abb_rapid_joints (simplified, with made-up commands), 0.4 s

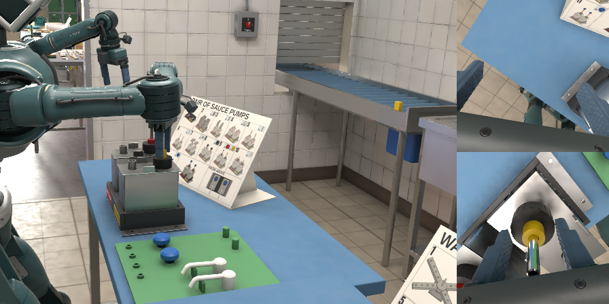R joints 95 20 -90 99 -85 91 -71, 424 -26 206, 0 0 -100, -51 -86 0, 50. L joints 115 84 -89 115 -84 107 -124, 367 413 317, 15 6 -99, 43 -90 1, 107. Torso joints 426. Base. Camera 97 -1418 623, 33 90 -28, 94 -34 4
T_ROB_R: MoveAbsJ [94.7,20.2,-89.8,99.0,-85.3,91.0,-70.5], v10, fine, tool0;
T_ROB_R: g_MoveTo 50.3;
T_ROB_L: MoveAbsJ [115.4,84.4,-89.1,115.2,-84.2,106.8,-123.8], v10, fine, tool0;
T_ROB_L: g_MoveTo 107.5;
Set_torso [426.5];
Set_base [0.0,0.0,0.0];

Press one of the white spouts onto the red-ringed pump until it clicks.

T_ROB_R: MoveAbsJ [99.9,20.3,-85.4,96.8,-79.8,96.6,-72.0], v200, fine, tool0;
Set_base [0.0,0.2,0.0];
